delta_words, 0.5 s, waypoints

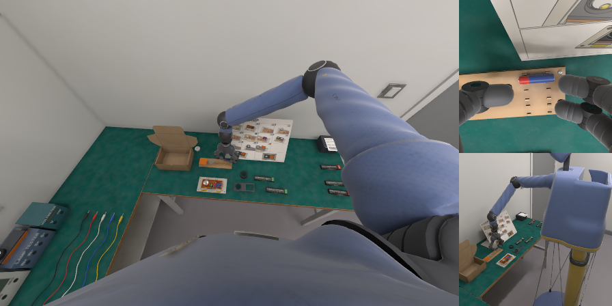R -22 903 567, 0 100 0, 97 0 -23, 45, tips 0 -35 158, 15 33 160, -15 33 160. Base. Head -5 55. Camera 934, 0 82 57, 100 0 0

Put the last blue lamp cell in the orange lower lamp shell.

R down 21 near 4 tipaway 0 open 1t500500501i500500499m500500499
